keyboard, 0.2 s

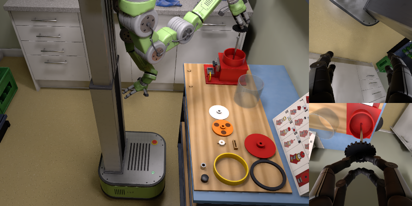R 461 734 1334, 52 85 9, -18 1 98, 21, tips 18 -18 146, 18 19 146, -18 7 146, -18 -4 147. L -118 1328 1450, -43 87 26, -82 -25 -51, 126, tips 18 74 147, 18 -74 147, -18 -74 147, -18 74 147. Base. Camera 1939, 1 70 71, 100 -1 0

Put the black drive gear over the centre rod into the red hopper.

R> d5 f6 w6 q1 x15 thumb 0 2 -1 index 0 -3 -2 middle 0 -3 -2 ring 0 3 -2
